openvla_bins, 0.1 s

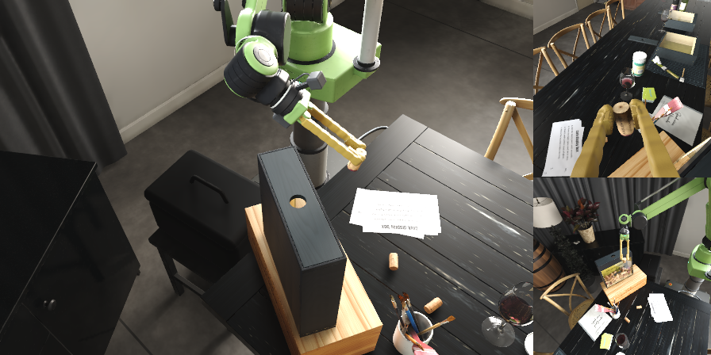R 172 -50 922, 79 56 27, -19 63 -75, 21. Camera 1186, -4 -65 -76

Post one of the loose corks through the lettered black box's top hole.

112 133 120 132 141 126 35
